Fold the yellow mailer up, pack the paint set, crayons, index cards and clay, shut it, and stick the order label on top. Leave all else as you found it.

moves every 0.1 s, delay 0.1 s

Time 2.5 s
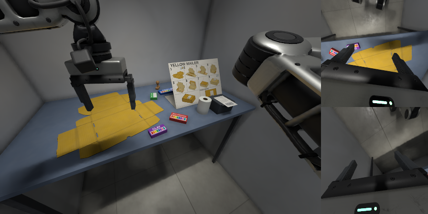C535 R622566291500600500400500494110e550510304 L466544312500600500400500494110e403500279 E496535

hold
R500498500 L500498500
R500493500e500493500 L500493500e500493500
R500486500e500485500 L500485500e500485500
R500479500e500479500 L500479500e500479500
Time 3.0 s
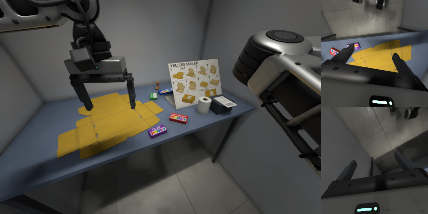C535 R621566291500600500400500494110e550510304 L466543312500600500400500494110e403500279 E496535

R500474500e500477500 L500475500e501477500
R500473500e500476499 L500473500e501477500
R500477500e500478500 L500476500e500478500
R500480500e500479500 L500480500e500479500
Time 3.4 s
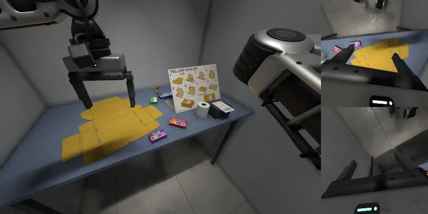C535 R621564291500600500400500494110e550510304 L466541312500600500400500494110e403500279 E496535

R500481500e500480500 L500481500e500479500
R500479500e500479500 L500479500e500479500
R500478500e500479500 L500478500e500479500
R500479500e500479500 L500479500e500479500
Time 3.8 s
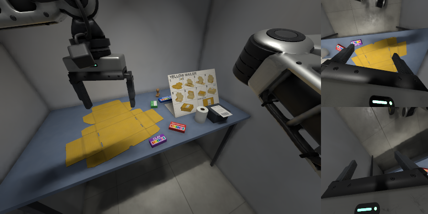C535 R621564291500600500400500494110e550510304 L466542312500600500400500494110e403500279 E496535

R500480500e500479500 L500480500e500479500
R500481500e500479500 L500481500e500479500
R500484500e500481501 L500484500e499481501
R500490500e500487501 L500490500e499486501
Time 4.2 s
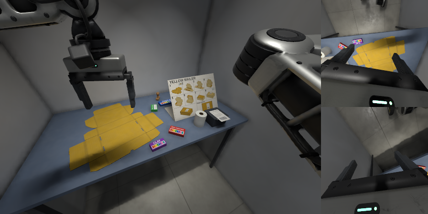C535 R621565291500600500400500494110e550510304 L466542312500600500400500494110e403500279 E496535

hold
hold
R500499500
hold
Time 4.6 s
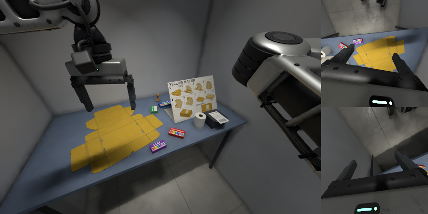C535 R621566291500600500400500494110e550510304 L466544312500600500400500494110e403500279 E496535

hold
hold
R501500499
R502500497498500499500
R503500494497499499500
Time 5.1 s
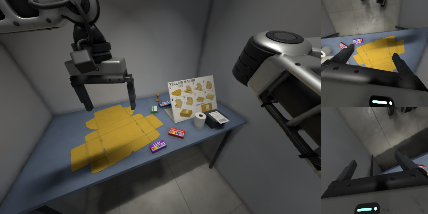C535 R622566291500600500400500494110e551510304 L466544312500600500400500494110e403500279 E496535

R504500492495499499500
R506500489494499498500e503510503
R507500486493498498500e503513504
R507499483491498498500e504514504
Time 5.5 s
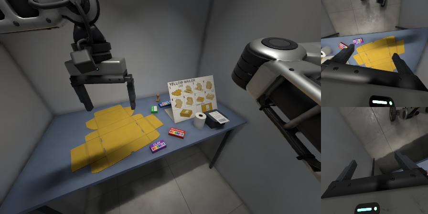C535 R624566287503600492400502492110e551512305 L466544312500600500400500494110e403500279 E496535

R509498481489498497500e504515504
R510497479488497497500e504517504
R510495477486497497500e505521504 L500500500
R511493476485497497500e505523504
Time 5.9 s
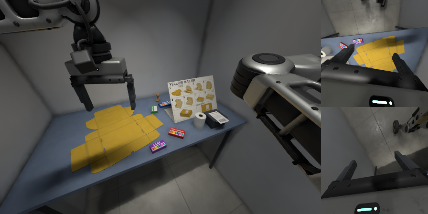C535 R628565278507597476401504488110e553519307 L466544312500600500400500494110e403500279 E496535

R511490474483497497500e507523503
R511487472482497497500e508524502
R511484472480497497500e507528502
R510480472478497497500e509530500
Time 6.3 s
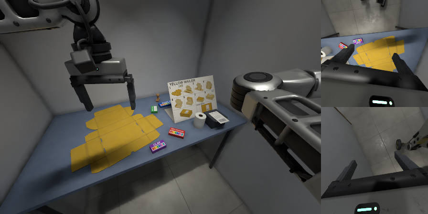C535 R632560266513587453402505482110e556529308 L466544312500600500400500494110e403500279 E496535

R508476473477497497500e507531499
R507473475475497497500e508532497
R505468478474498498500e509535495
R503464482472499498500e512537492
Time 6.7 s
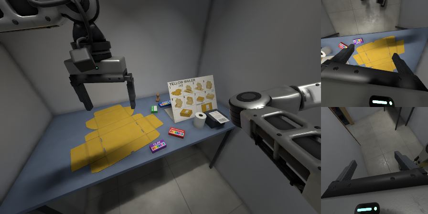C535 R636549255519564426403501476110e560542307 L466543312500600500400500494110e403500279 E496535

R500462486471500499500e511538490
R497459492469500499500e511539487
R493457499468501498500e510538485
R490457508467503498500e510538482
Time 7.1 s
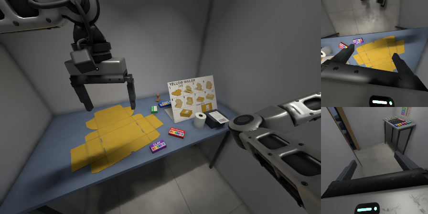C535 R635532250520526406403493478110e565558303 L466544312500600500400500494110e403500279 E496535

R486458516466504498500e511538479
R482461525464505497500e510538475
R478466534463506495500e509537472
R474473542463507494500e509536470
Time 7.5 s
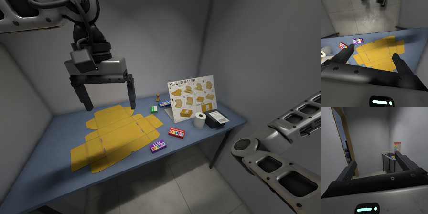C535 R628515259514475404401488489110e569574294 L466544312500600500400500494110e403500279 E496535

R469480550462509493500e510534467
R465487556461511491500e512532463
R460495560460513488500e515528459
R455503564459516484500e520524456
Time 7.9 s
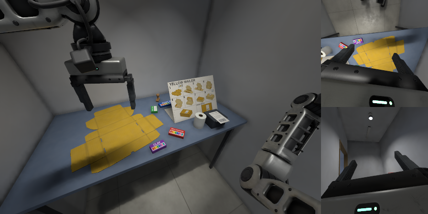C535 R614507281496426433400498508110e573588280 L466543312500600500400500494110e403500279 E496535

R450512567458521479500e526519454
R448523569459526473500e532512453
R451536567462529468500e536503454
R456548562467531464500e539495456
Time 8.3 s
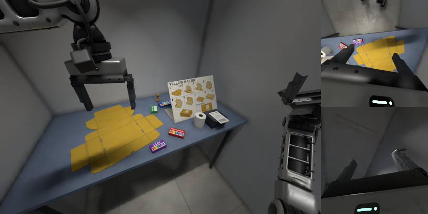C535 R593514310455411493414542528110e583596261 L466544312500600500400500494110e403500279 E496535

R463559555474531459500e539489460
R469567548480529455500e539483466
R473572540488526451500e537478473
R467571531498519446500e534474484
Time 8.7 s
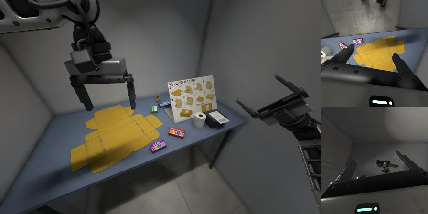C535 R577541333422459547471590531110e599592245 L466544312500600500400500494110e403500279 E496535

R453557519510507447500e527474500
R439534506519493457500e517479515
R431512495523484469500e509485526
R430498486525479477500e503488530
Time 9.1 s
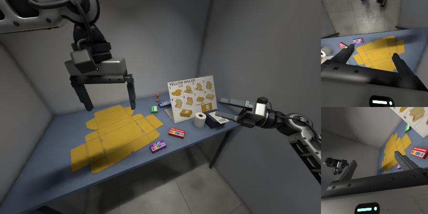C535 R556563339413507548534580549110e610583244 L466544312500600500400500494110e403500279 E496535

R433493479525477481500e500488532
R438493473525477483500e499487531
R444497470526477484500e499486529
R451500467526476485500e499483528
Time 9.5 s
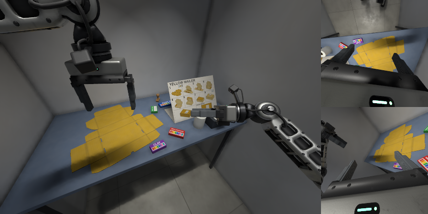C535 R528562330405521523530546583110e610578256 L466544312500600500400500494110e403500279 E496535

R458503465525476485500e500481527
R465506465524477486500e500481525
R472510466524477486500e500480523
R479513468523477486500e500478521
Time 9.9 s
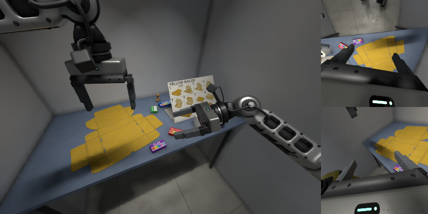C535 R511565316407537501504508600110e610571267 L466543312500600500400500494110e403500279 E496535

R487517470522478486500e501477518
R494520474521480486500e501477515
R500522478520481486500e502477512
R506523482519481486500e503476510
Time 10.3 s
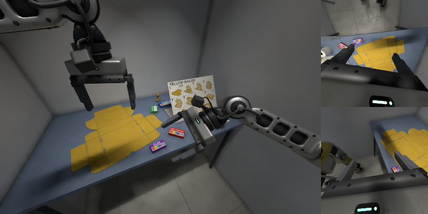C535 R506573304419558489471478593110e611562275 L466543312500600500400500494110e403500279 E496535

R511523485517481486500e503476509
R515522488516483486500e503477507
R518521490515484486500e503478505
R520520493514484487500e503479503
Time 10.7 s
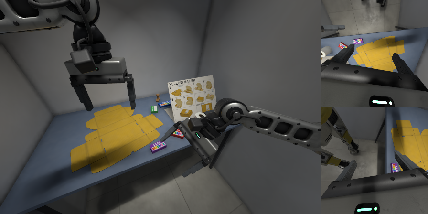C535 R511583298437577487442466574110e612551279 L466543312500600500400500494110e403500279 E496535

R521518495513485487500e503480502
R522516495511486488500e502481501
R522514496510486489500e502483500
R522512497509487489500e502483500
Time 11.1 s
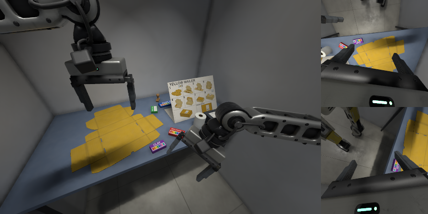C535 R520591295455589490422466552110e614543279 L466544312500600500400500494110e403500279 E496535

R522511498508488489500e502483500
R522509499507489490500e503485498
R521508498506489491500e503488497
R519507499505490492500e503489498
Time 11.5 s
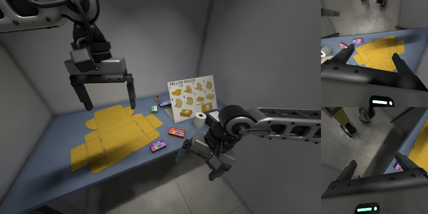C535 R530595294471595494409474533110e615536279 L466543312500600500400500494110e403500279 E496535

R518506499504491493500e503489496
R517504499504492493500e501491497
R515503499504493493500e502490498
R514503499503494494500e501491498
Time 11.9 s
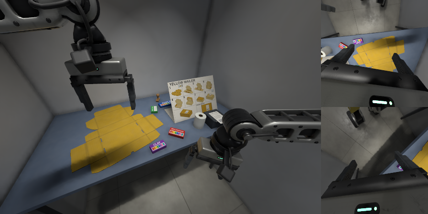C535 R537597294482598497403482519110e616531277 L466543312500600500400500494110e403500279 E496535

R512503499502495495500e503494497
R510503499502496496500e503495497
R509502500502496497500e501496497
R507500500501497497500e502497498
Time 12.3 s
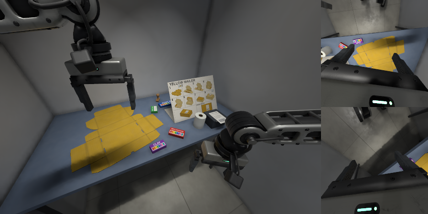C535 R542599293488599500401488512110e617529276 L466544312500600500400500494110e403500279 E496535

R505500499500498498500e501496499
R503501500500498499500
R502501500501499499500
hold
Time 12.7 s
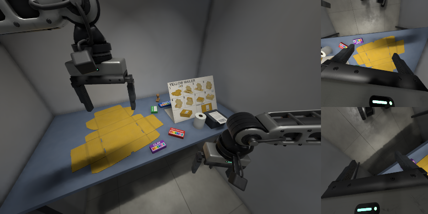C535 R544599294491600500401491508110e617527275 L466544312500600500400500494110e403500279 E496535

hold
hold
B504500497
B513500489
B527499478
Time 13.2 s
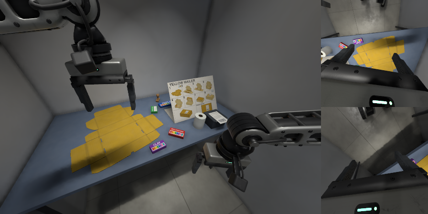C535 R544599294491600501401491508110e617527276 L466544312500600500400500494110e403500279 E496535

R501501502 L501501503 B540499468
B550498460
B557498453
B561497449
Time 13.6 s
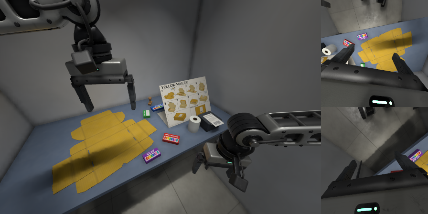C535 R545599293491600501401491508110e617528275 L466544312500600500400500494110e403500279 E496535

B563497448
B561497450
B556498454
B548498461
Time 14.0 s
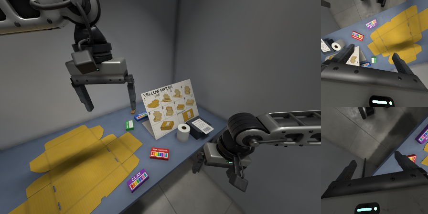C535 R545599293491600501401491508110e617527275 L466544312500600500400500494110e403500279 E496535

B538499469
B525499479
B512500489
R499499498 L499499497 B503500500
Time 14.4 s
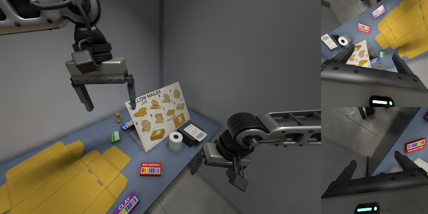C535 R545599293491600501401491508110e617527274 L466544312500600499400500494110e403500278 E496535

B499500510
B500500520
B501500529
B502500538
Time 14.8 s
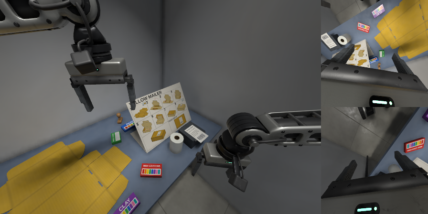C535 R544599293491600501401491508110e617527276 L466544312500600500400500494110e403500279 E496535

L499500500 B502500546
R499500500 B503500553
B503500560
B503500566
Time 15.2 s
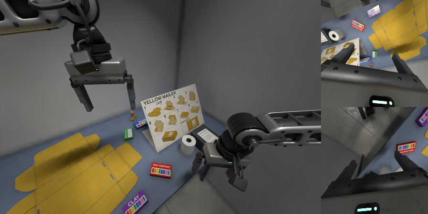C535 R544599293491600501401491508110e617527276 L466544312500600500400500494110e403500279 E496535

B503500572
R500500500 L499500499 B503500576
B503501579
R500500500500499500500 B503501580
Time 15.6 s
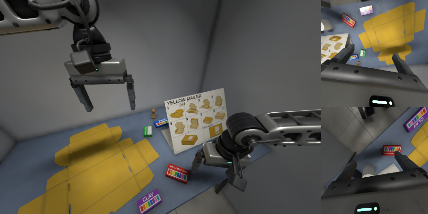C535 R544599293491600501401491508110e617527276 L466544312500600500400500494110e403500279 E496535

B504500581
R500500500500500500500 B504500582
B503500581
B503500578
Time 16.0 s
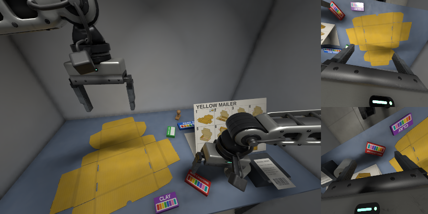C535 R544599294491600501401491507110e617527276 L465544312500600500400500494110e402500279 E496535

B503500575
B503500571
B502500565
B502500559
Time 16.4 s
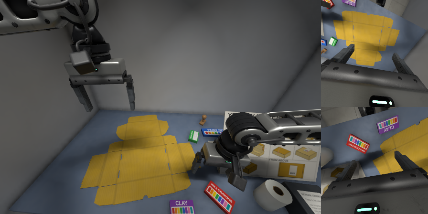C535 R544599294491600501401491508110e617527276 L465544312500600500400500494110e403500279 E496535

B502501552
L501500500 B502501544
B502500536
B501499527
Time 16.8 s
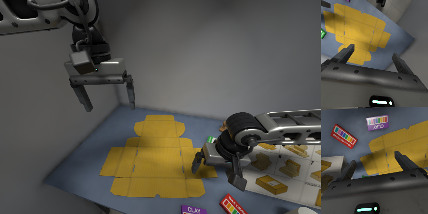C535 R544599294491600501401491508110e617527276 L466544312500600500400500494110e403500279 E496535

R501500500 B501500518
R502500499 L501500501 B500500509
hold
L501500500
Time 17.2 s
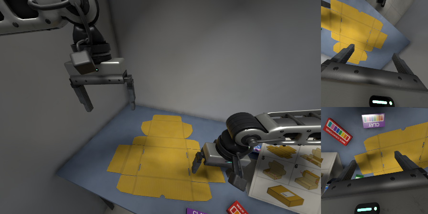C535 R545599293491600501401491508110e617528275 L466544312500600500400500494110e403500279 E496535

R500500500
hold
hold
hold
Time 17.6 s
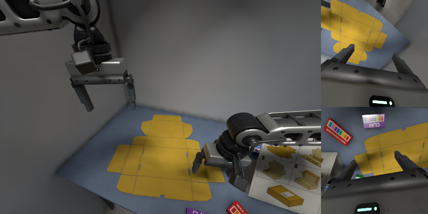C535 R545599293491600501401491508110e617528275 L466544312500600500400500494110e403500279 E496535

hold
E500509
E499527
E498541
E498539
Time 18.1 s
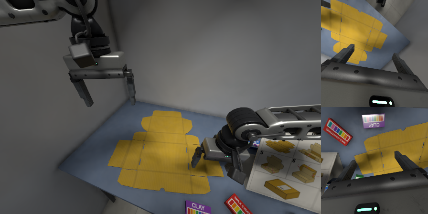C538 R544598294491600501401491508110e617526276 L466543313500600500400500494110e403499279 E496538

hold
hold
hold
hold
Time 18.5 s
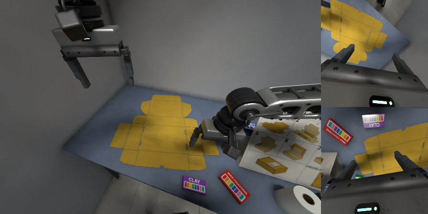C544 R544596295491600501401491507110e617524278 L465540314500600500400500493110e403496280 E496545

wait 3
R503517497500502500470 L508518504500501500490
R506531494500503500500 L515536507500503500500
R505524496 L519544509500504500500
R502508499500501500500 L518543509500503500500
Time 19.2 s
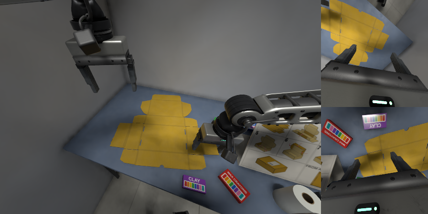C544 R545602294491600501401491509080e617527278 L469548316500600500400500495100e405499283 E496545

L518543508500503500500e514515516
L518543509500503500500e515515515
L519542509500503499500e516517515
L518542509501503499500
